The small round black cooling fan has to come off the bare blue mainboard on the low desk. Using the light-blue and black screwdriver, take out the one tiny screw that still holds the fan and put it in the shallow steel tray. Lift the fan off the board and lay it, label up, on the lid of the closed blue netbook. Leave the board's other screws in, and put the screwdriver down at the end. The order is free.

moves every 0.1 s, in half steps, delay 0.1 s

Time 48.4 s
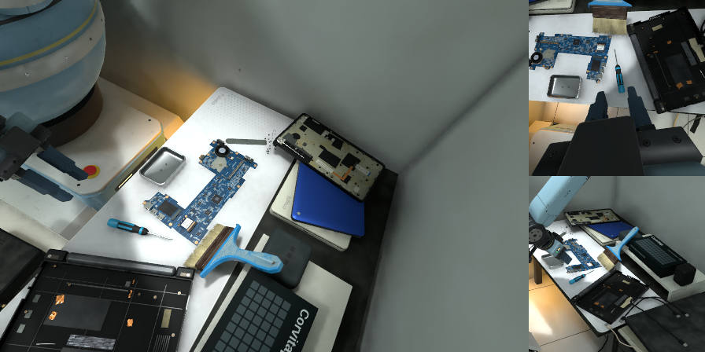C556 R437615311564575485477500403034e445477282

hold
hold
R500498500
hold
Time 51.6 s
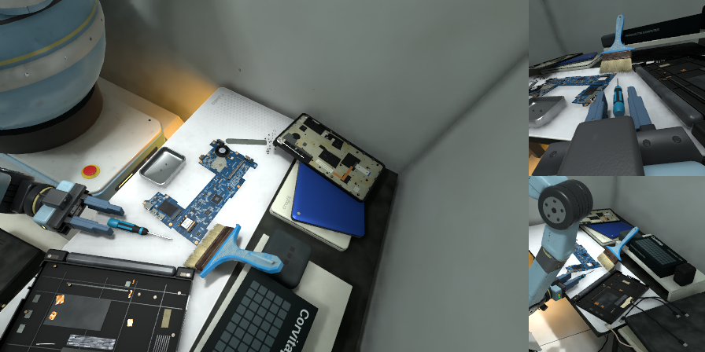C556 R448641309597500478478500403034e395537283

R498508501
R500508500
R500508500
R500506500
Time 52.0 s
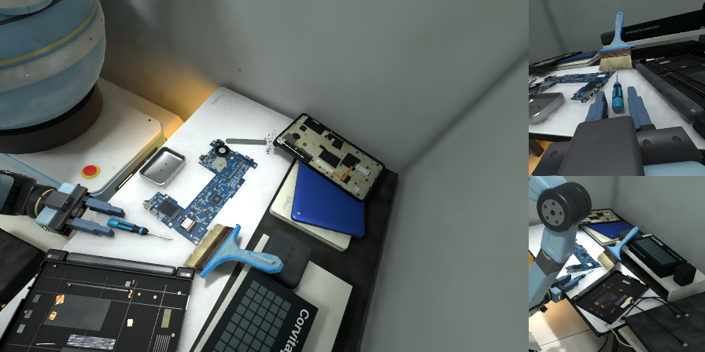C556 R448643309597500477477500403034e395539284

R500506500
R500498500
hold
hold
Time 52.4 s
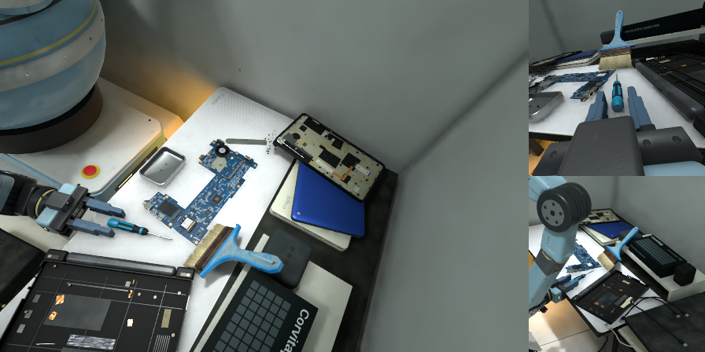C556 R448644309597500477477500403034e395539284

hold
hold
hold
R500498500500500500466
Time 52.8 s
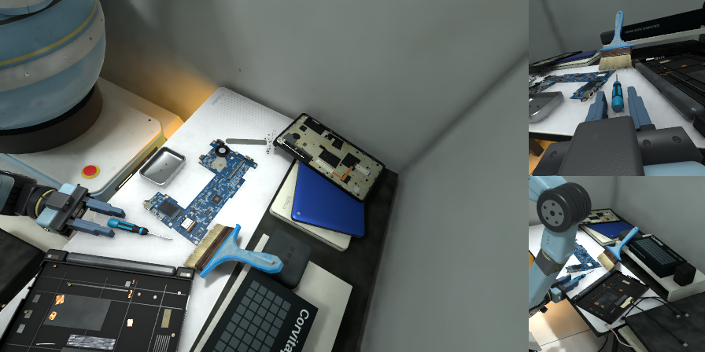C556 R448644309597500477477500403034e395539284

hold
hold
hold
hold
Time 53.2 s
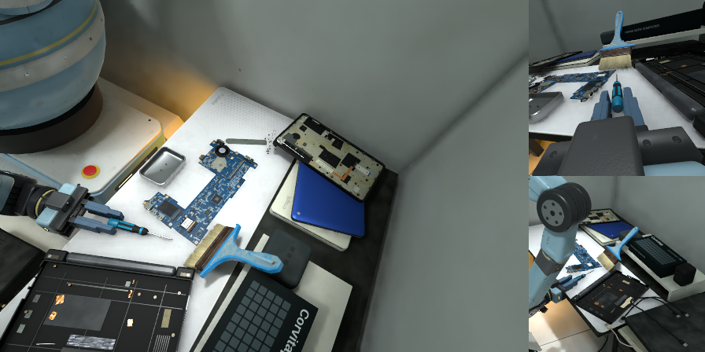C556 R448644309597500477477500403018e395539284

hold
hold
hold
R501472502
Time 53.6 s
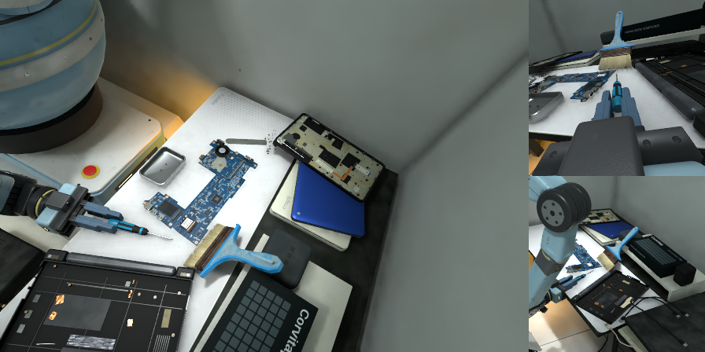C556 R448644309597500477477500403017e395539284

R502446504501502502500
R513424512507506510500
R528416524514510520500
R544428539522518531500
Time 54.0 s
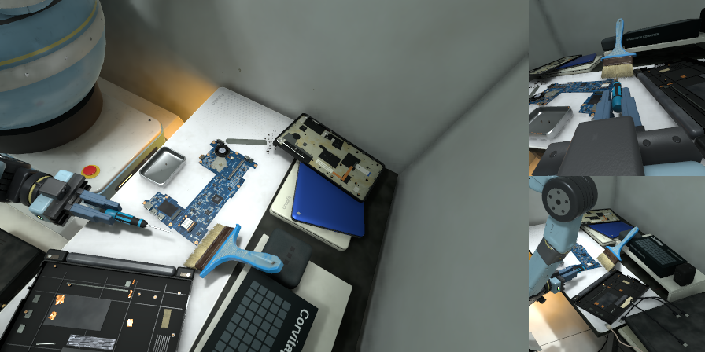C556 R450632311596507474474502403017e396530280

R555450551529524541500
R560462562533524548500
R560464566534522550500
R559466569533518553500
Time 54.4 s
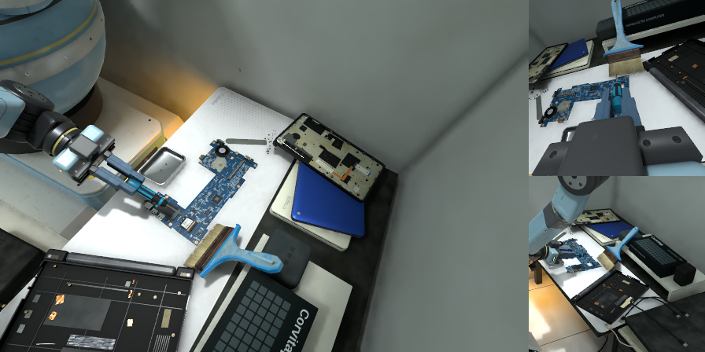C556 R463621323581547464454512412017e408508274

R560468571529512555500
R561466573525500559500
R560466575523492560500
R556466577521482559500
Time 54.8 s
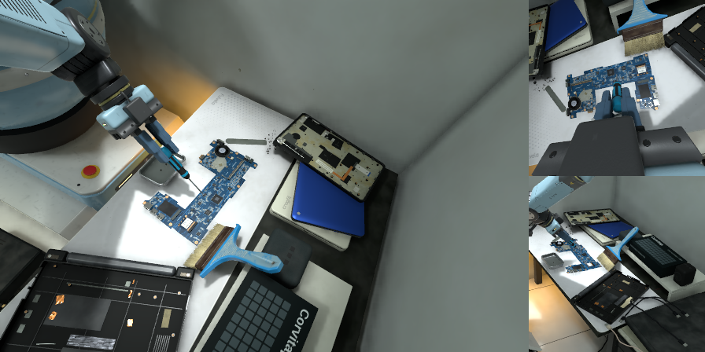C556 R474615337557577473448509415017e428493276

R554468573517476556500e671354591
R550470564514472551500e646368599
R546472557512472547500e630378612
R544480552512472546500e622396624
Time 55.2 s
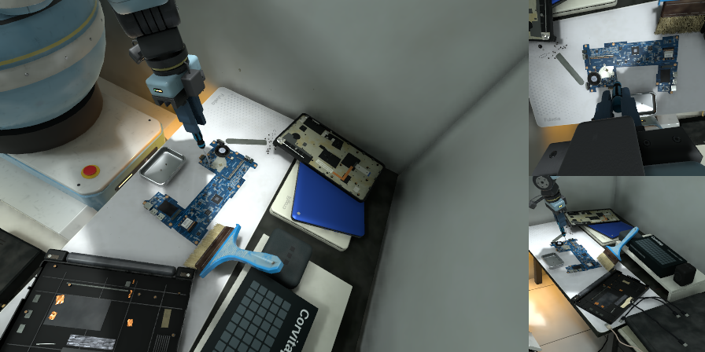C556 R486609354522597492464500407017e468458299

R542500548512474541500e617430632
R534520537509480531500e600468615
R521534519504490518500e565506573
R508532503e530526525
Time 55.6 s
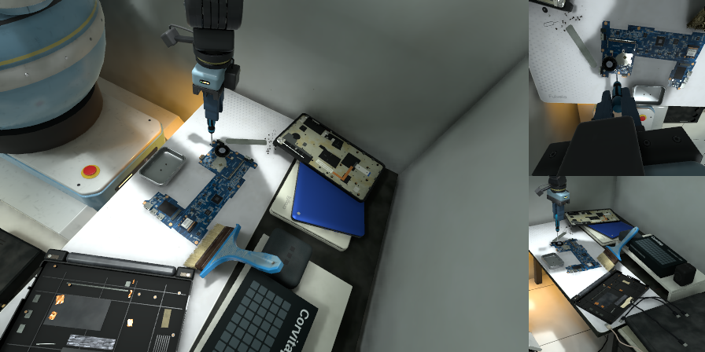C556 R493611362501600500478500403017e485449318

R501518497500500500500e506522499
Re500508496
R499498498
hold
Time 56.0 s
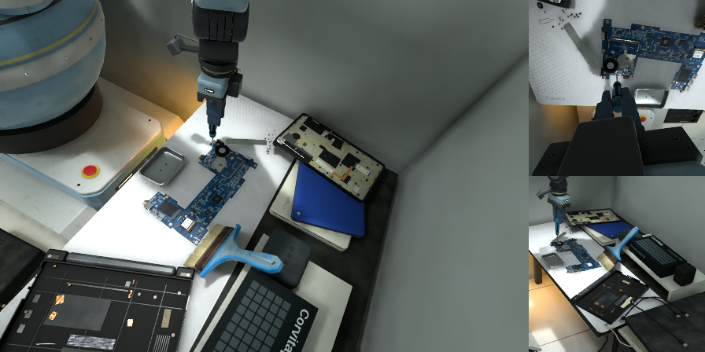C556 R493614362500600500478500402017e489452321

hold
R498498496500542500500
R497498495500584500500e452534430
R496500493500600500500e435548414
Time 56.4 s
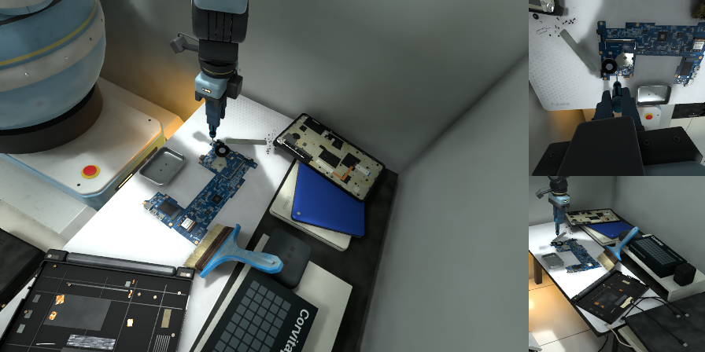C556 R493615361500600500459500409017e488453319

R496498496499600498500e431552416
R494498496499602498500e430556423
R495498498500602500500e429558430
R496498500502602499500e430562436
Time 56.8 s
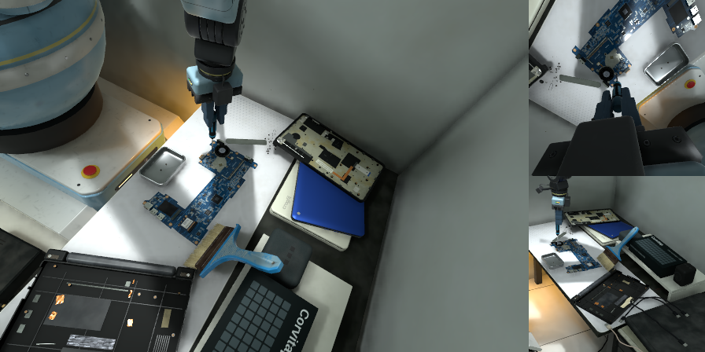C556 R492615360500600500405500470017e470467298

R494498501500602500500e431564443
R491498500500600500500e432566449
R494500501499600498500e433568455
R495498503499602498500e434572461
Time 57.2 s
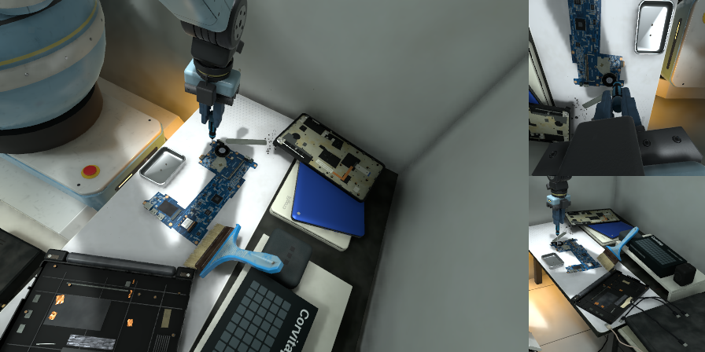C556 R491615360500600500409500542017e456480287

R496498504500596500500e440568470
R497498504500560500500e462544483
R498498501500522500500
hold
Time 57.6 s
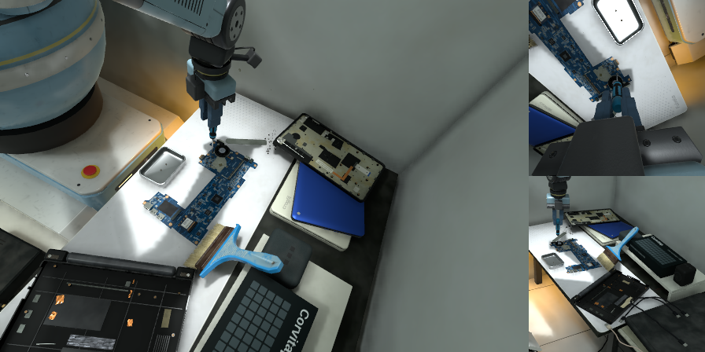C556 R490615361500600500437500578017e448489283

R498498501
hold
hold
hold
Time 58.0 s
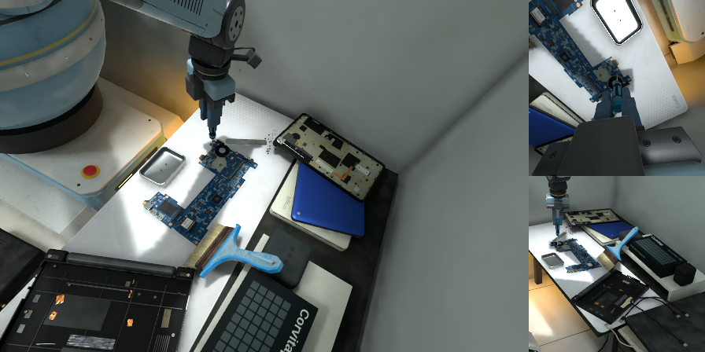C556 R490615361500600500437500578017e448489283

R499496503
hold
hold
hold
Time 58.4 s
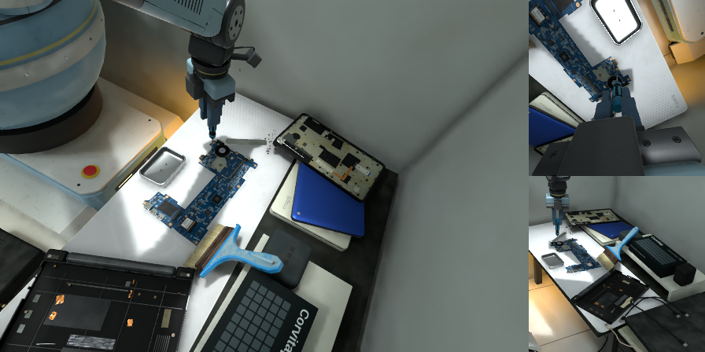C556 R490615361500600500437500578017e448489283

R500500500
R501504502
R501506502
R500504500
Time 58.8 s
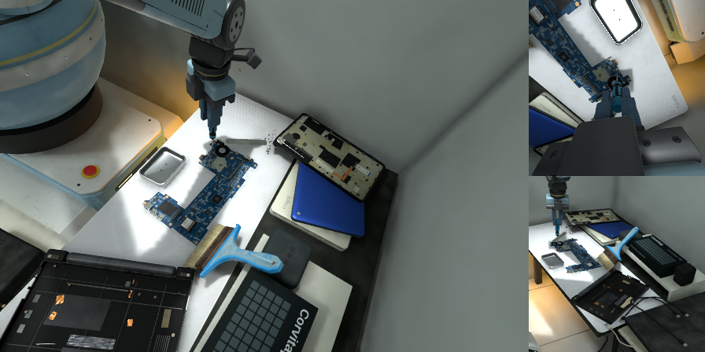C556 R490616362500600500437500578017e448490283

R500502500
R500502500499492498500
R504502498500452500500e531472513
R504502496500406500500e560440530
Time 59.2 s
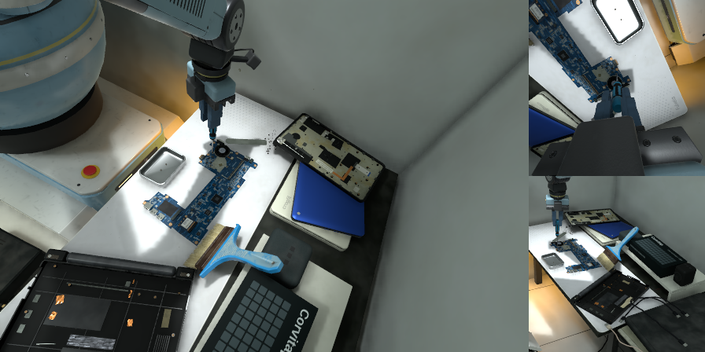C556 R490617362500600500433500574017e449490284

R504502496500382500500e578424544
R505502497499378498500e583424555
R506502499498378501500e586426564
R509500500498376501500e586430573
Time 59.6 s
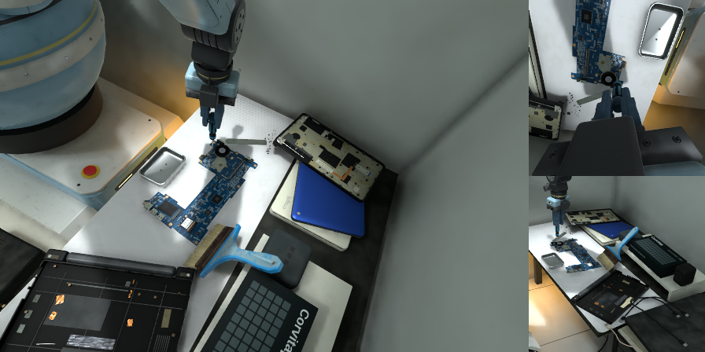C556 R492617361500600500401500489017e467471295

R507500501500376500500e585434581
R505500502499376498500e584440588
R504500504499378498500e581446596
R505500506499378498500e577454600
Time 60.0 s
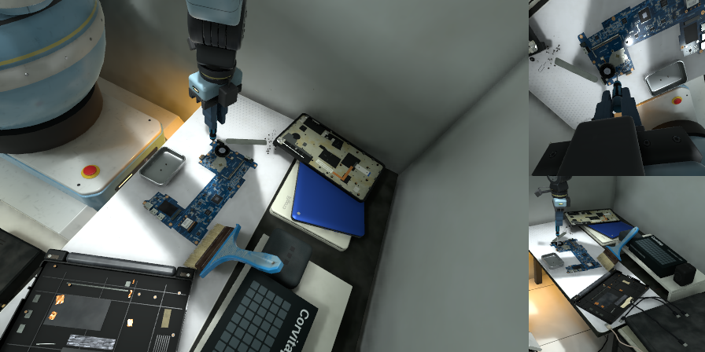C556 R493617361500600501437501422017e480461308

R504500507497378499500e571462601
R501500506498378501500e562470598
R499498507500378500500e554474596
R496496506500386500500e544482583
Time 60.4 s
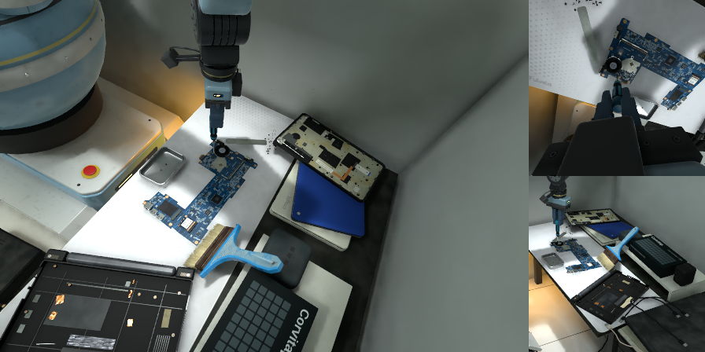C556 R493617363500600500521500402017e495452328

R497496504500428500500e525492550
R498498501498474501500e511498521
Re503502505
hold
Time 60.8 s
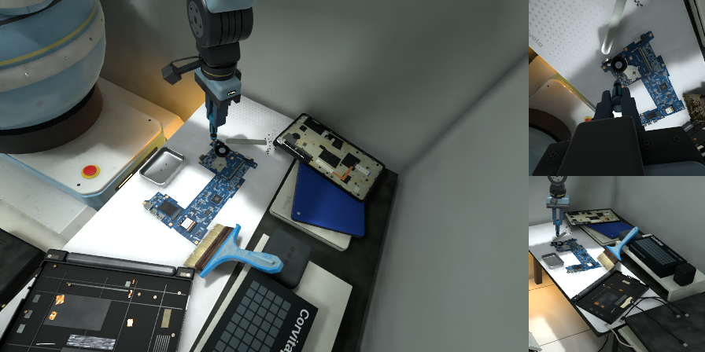C556 R493617364500600500560500420017e500449340

R500496500
R500494500
R500492500500500500500
R500492500499500503500
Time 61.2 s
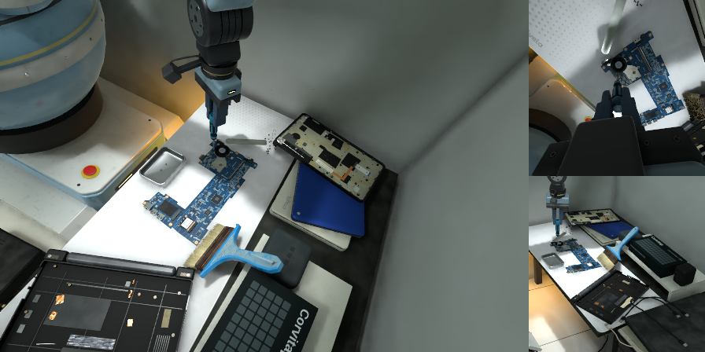C556 R493616364500600500560500420017e500449340

R501492502497500504500
R501494502497500504500
hold
hold
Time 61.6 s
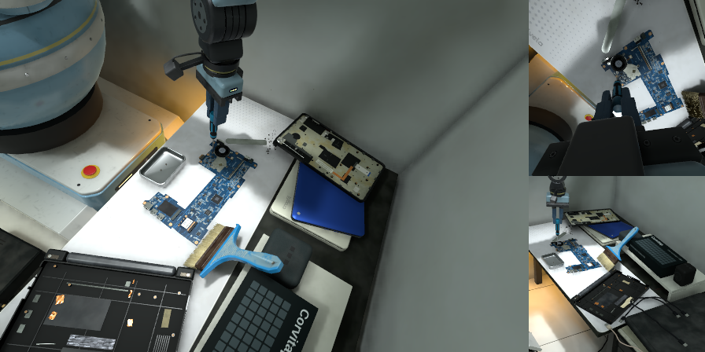C556 R493616364498600499560500420017e502448345

hold
R500500500
R498504501
R498506501
R498504501500492500500
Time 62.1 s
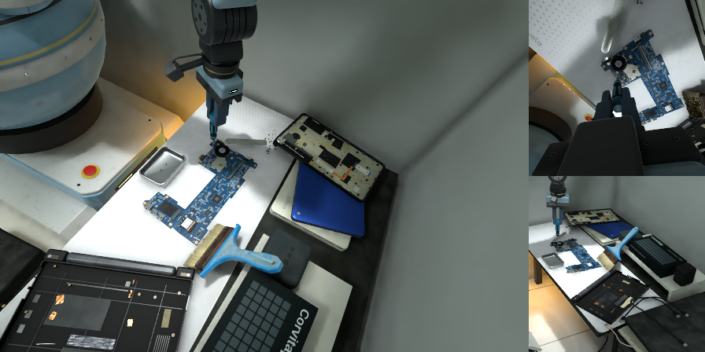C556 R493617364498600498560500420017e503449345

R499502503500454500500
R496502504500412500500
R494502505499388498500
R493502504499384498500e519506547
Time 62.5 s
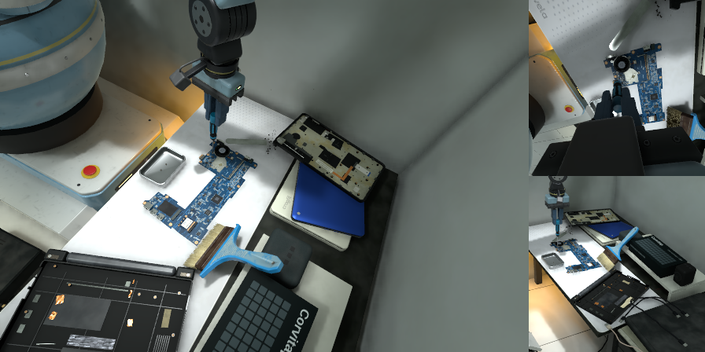C556 R493617364498600498588500452017e505448351

R494502501500384500500e518506545
R494502501500384500500e517508547
R495502498500384500500e517508547
R495502498500384500500e518510549
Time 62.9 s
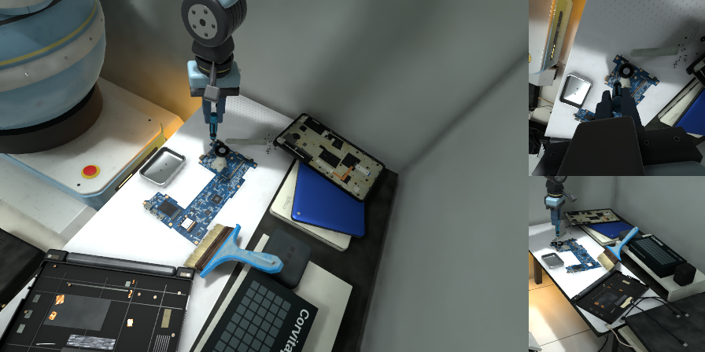C556 R491617364501600497595500533017e508448360

R496502496500384500500e515512548
R496502496499384498500e517514552
R497502495499384498500e519518569
R497502495499392498500e524526602
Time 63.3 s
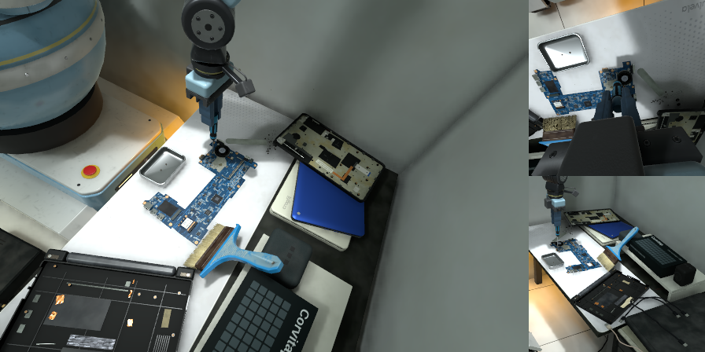C556 R490617363503600499539500592017e511449370

R499502498499430498500e519524587
R500502500498472501500e510516547
hold
hold
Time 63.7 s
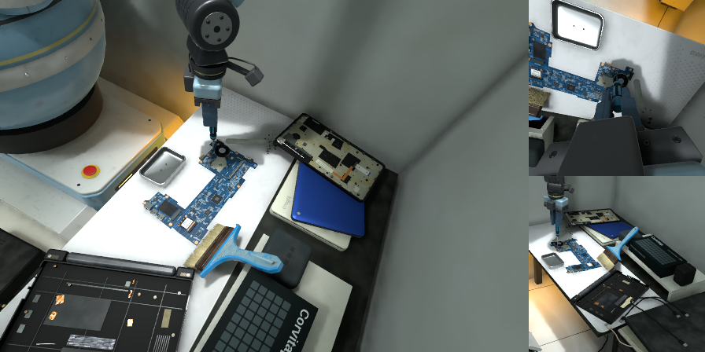C556 R490617363503600500499500600017e514452384

R500498500
R500494500500506500500e502500517
R501492502500542500500e498494501
R500492504500580500500e493486468
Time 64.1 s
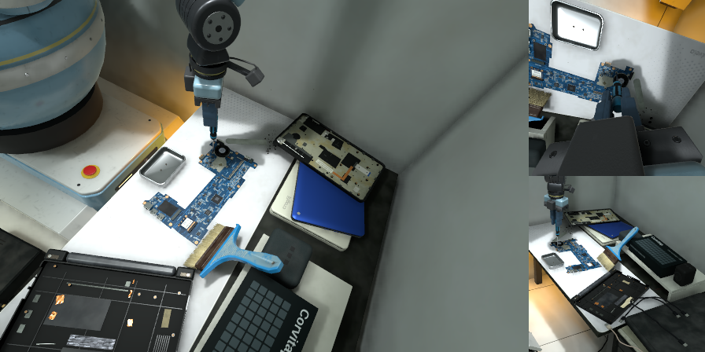C556 R490616363503600500510500599017e514451385

R502494504499604498500e489484443
R503496505500612500500
R504498507500616500500
R504498504500616500500
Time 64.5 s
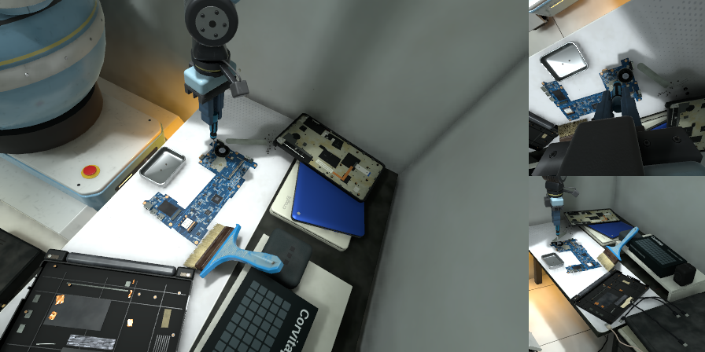C556 R491616364502600498579500562017e512448373

R506496504500616500500
R507496501500618500500e484494441
R506496499500618500500
R505498497500616500500
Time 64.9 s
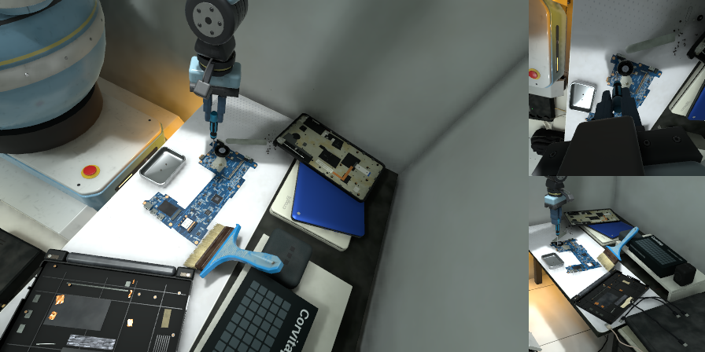C556 R492616364499600497600500491017e510447365

R505498497500616500500
R505498497500618500500
R504496494500618500500e475502432
R502496495500616500500e471506425
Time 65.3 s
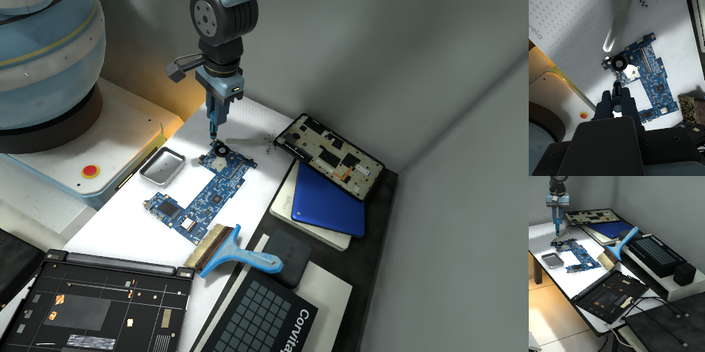C556 R493616364497600498557500418017e506447355

R499496494502616499500e467508420
R499498494500616500500e463512416
R498498492500618500500e453520405
R496498493500618500500
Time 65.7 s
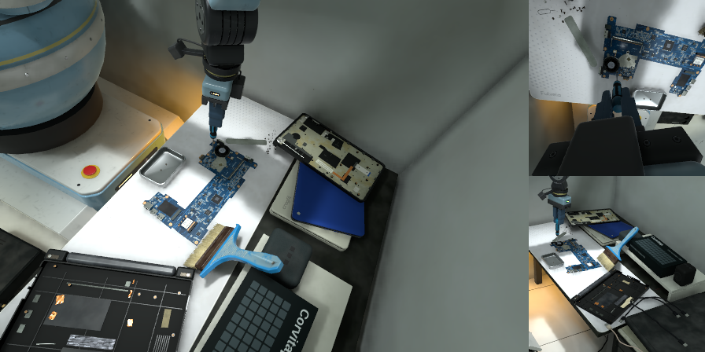C556 R494616362496600501476500403017e499448338

R495498494499616498500
R494496496499616498500e420548379
R493496499502618499500e411558379
R493498499502618499500e407564390
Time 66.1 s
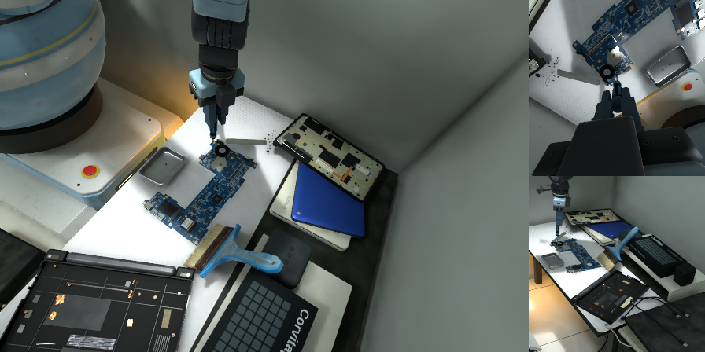C556 R493616361498600502410500456017e486455316

R493498499500616500500e409572402
R494498501500616500500e408578414
R495498503499618498500e412582426
R493498504499616498500e415586437
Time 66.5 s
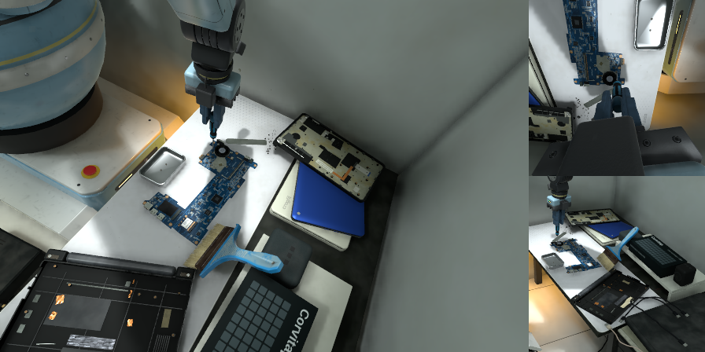C556 R491616361501600503408499539017e467469295

R495496503500584500500e439564459
R496498502500538500500e474530484
hold
hold
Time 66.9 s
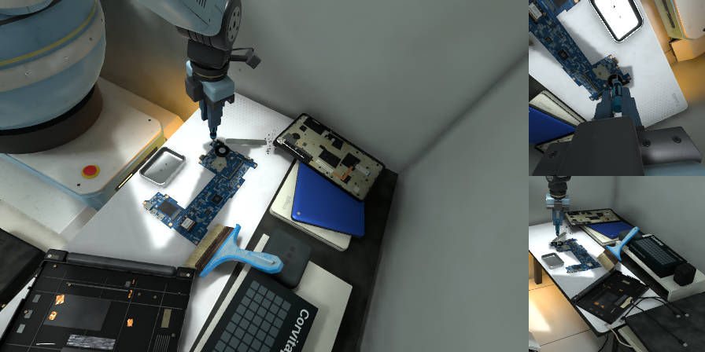C556 R490616362502600502437500578017e454482286

R500498500
R500500500498500501500
R500502500
R501504502498492501500
R502502499500454500500e535472521
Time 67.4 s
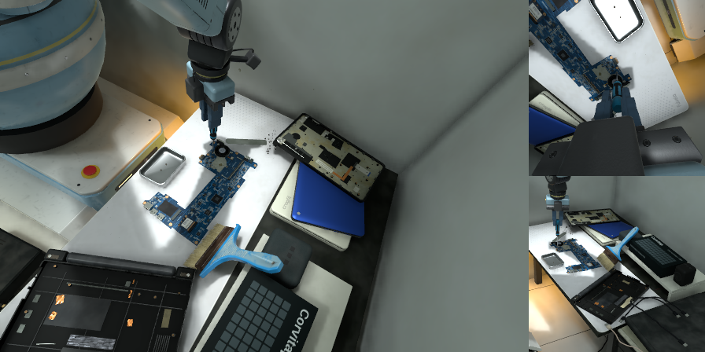C556 R490617362502600501437500578017e456482287

R504502498500412500500e561442541
R505502497500390500500e578430557
R507502496500384500500e584430570
R507502496500384500500e584434579
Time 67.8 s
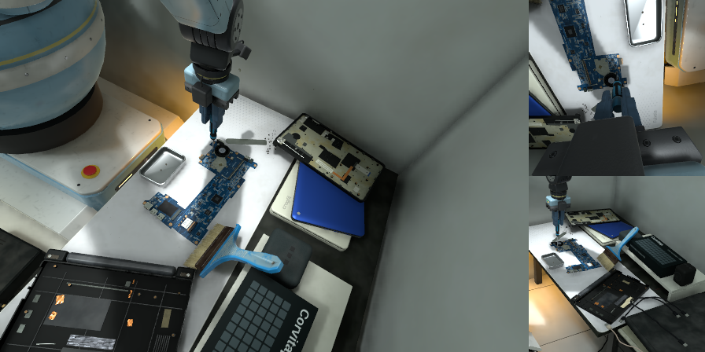C556 R491617361501600502407500536017e466472294

R506502499497384499500e584440588
R507500501497384499500e584448597
R506500504497384499500e579454601
R506500504497384499500e574462604
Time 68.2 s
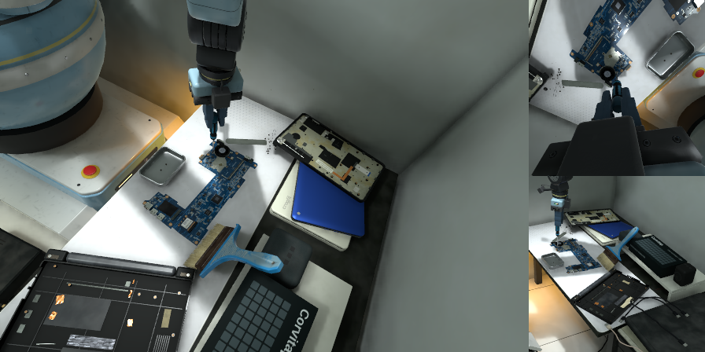C556 R493617361499600502411500455017e483458312

R504500504499384498500
R504500504499384498500
R501500506500384500500
R499496507498386501500e542486584
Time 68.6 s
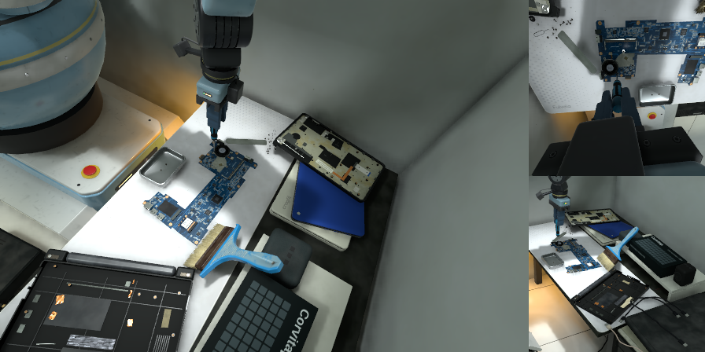C556 R494617362499600501474500403017e497451333

R497496508500386500500
R496496506500386500500
R496498506500388500500
R494498505500388500500
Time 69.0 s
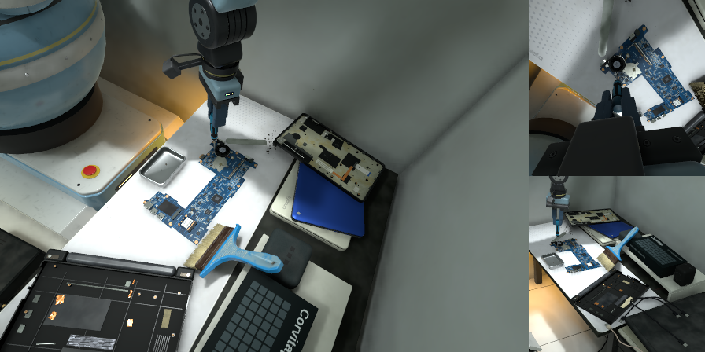C556 R493617364499600499555500417017e504448349

R493496504500388500500
R492496502500388500500e516502550
R494498501500386500500e516504550
R493498499498386501500e516506550
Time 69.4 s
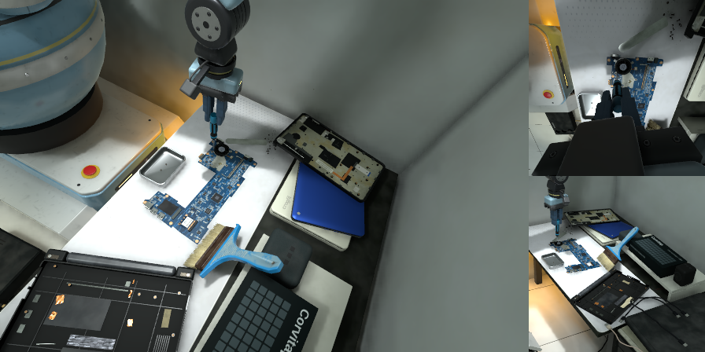C556 R492617364500600499599500484017e508448360

R493498499498388501500e516506555
R492498497500388500500e515508557
R493498495500386500500e516510564
R495498494498386501500e516514568
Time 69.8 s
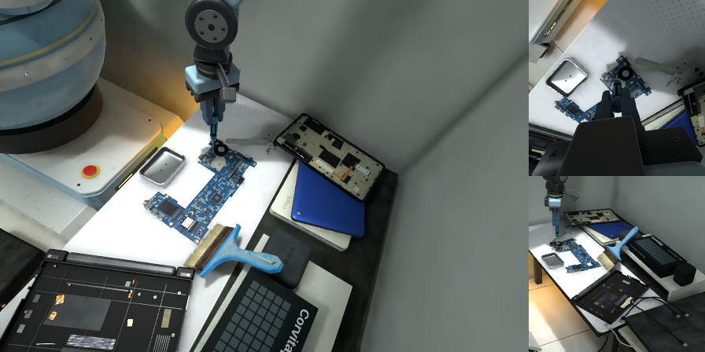C556 R491617364501600499571499571017e512450374

R496498493498388501500e515516575
R499498494498388501500e516522581
R499498494500394500500
R500498496500434500500
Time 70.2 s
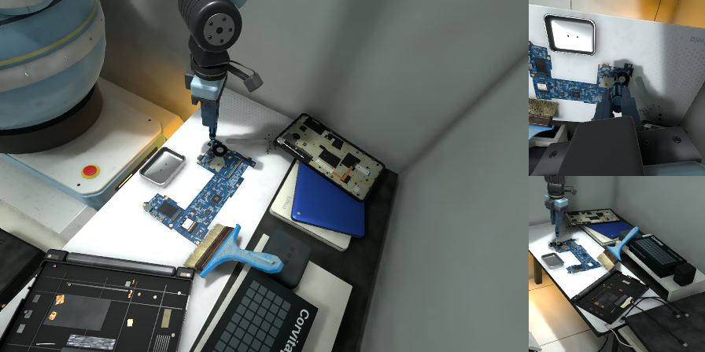C556 R490617363501600500496500600017e515453389

R499498498498476501500
hold
hold
hold
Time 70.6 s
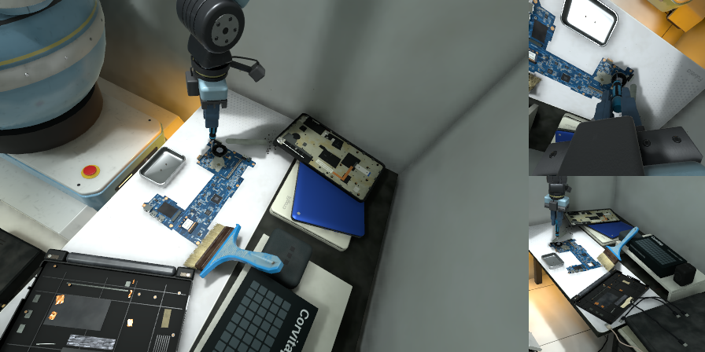C556 R490617362501600500476500597017e515454392

hold
R500494500
R499490498e501500515
R500486500e501500524
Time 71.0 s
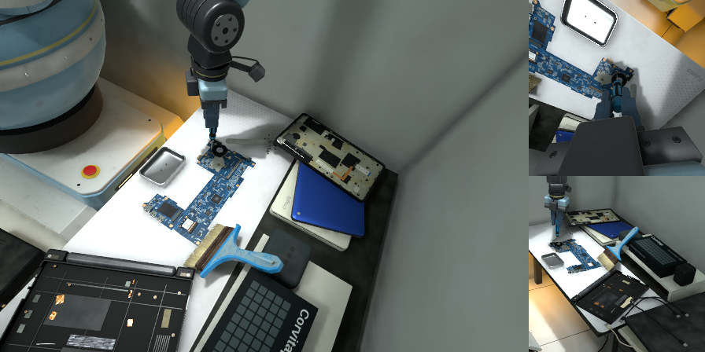C556 R490617362501600500476500597017e515454393

R498488501499506498500e500498518
R496492502500538496500e499494489
R495496503502574495500e496490460
R496496504500600496500e494482438
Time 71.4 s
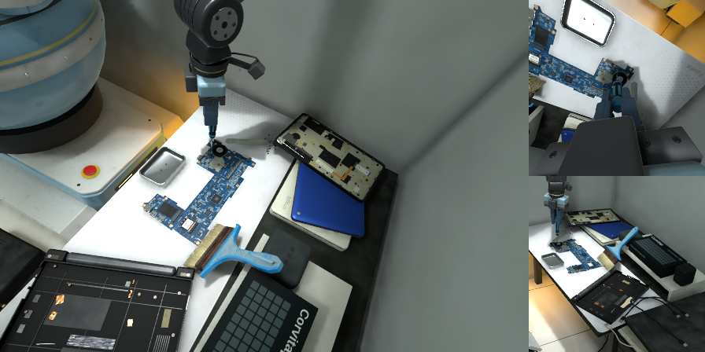C556 R490615362502600500487500599017e515453394

R496496506499612498500
R499496507500616500500
R501498506500616500500
R502498504500618500500
